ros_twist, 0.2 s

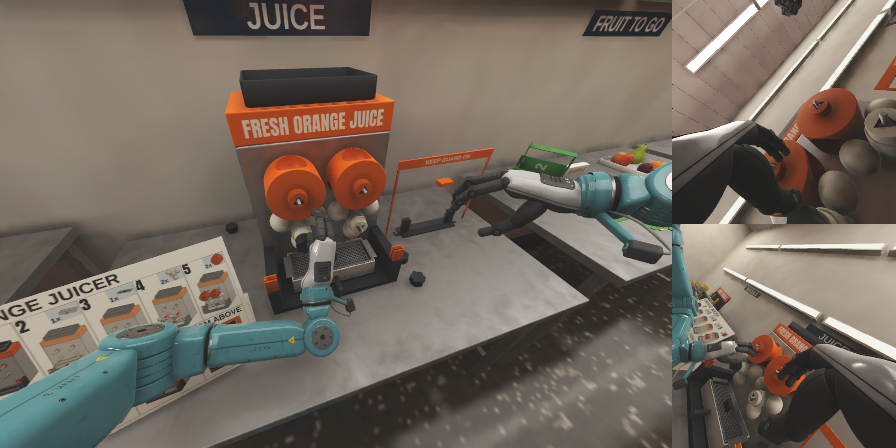R 504 -228 342, 26 51 -82, 37 73 58, 57, tips 16 11 124, 24 82 125, 6 83 125. L 562 73 254, 94 34 1, -8 24 -97, 48, tips 10 -21 123, 24 -83 125, 7 -84 126. Base. Head 3 39. Camera 164 4 594, 77 4 -63, 5 -100 0

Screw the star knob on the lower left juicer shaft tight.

right_twist: {linear: {x: 0.000, y: 0.000, z: 0.000}, angular: {x: 0.00, y: 0.00, z: 0.00}}
right_gripper: {position: 0.057}
right_thumb: {thumb_x: 0.000, thumb_y: 0.000, thumb_z: 0.000}
right_index: {index_x: 0.000, index_y: 0.000, index_z: 0.000}
right_middle: {middle_x: 0.000, middle_y: 0.000, middle_z: 0.000}
left_twist: {linear: {x: 0.002, y: -0.004, z: -0.080}, angular: {x: -0.14, y: -0.04, z: 0.01}}
left_gripper: {position: 0.056}
left_thumb: {thumb_x: 0.015, thumb_y: 0.013, thumb_z: 0.002}
left_index: {index_x: 0.000, index_y: 0.000, index_z: 0.000}
left_middle: {middle_x: 0.000, middle_y: 0.000, middle_z: 0.000}
cmd_vel: {linear: {x: 0.000, y: 0.000}, angular: {z: 0.00}}
head: {pan: 0.00, tilt: 0.00}
